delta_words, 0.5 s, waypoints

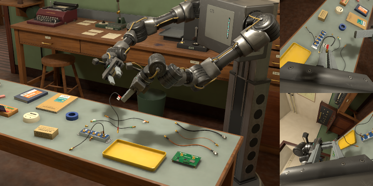R -96 615 1575, 18 4 -98, -58 81 -8, 38. L -53 670 1485, -63 77 9, 14 0 99, 7. Camera 849, 1 40 92, 100 -2 0

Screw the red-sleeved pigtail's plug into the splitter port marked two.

R right 0 L right 0 close 3
